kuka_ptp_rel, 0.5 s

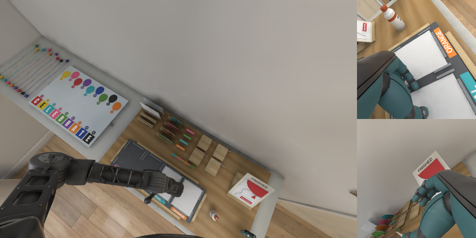R joints -47 53 -68 86 -123 -97 -129, -28 -256 147, 65 75 -13, 76 -66 0, 58, tips 15 10 124, 24 83 126, 6 83 125, -10 40 66. L joints 39 36 -108 116 35 -48 -18, 154 32 44, 11 17 -98, 35 91 20, 21, tips 15 -22 124, 15 -72 125, 6 -43 73, -10 -41 65. Torso joints 675. Base. Head 3 69. Camera 216 3 873, 36 2 -93, 4 -100 0

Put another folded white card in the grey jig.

L: PTP_REL {A1 0.36, A2 0.16, A3 0.28, A4 1.26, A5 0.79, A6 -0.52, A7 0.12}
L: GRIP(18.7)
L: SET_thumb({thumb_x -0.1, thumb_y -0.9, thumb_z 0.1})
L: SET_index({index_x -0.2, index_y 0.9, index_z 0.3})
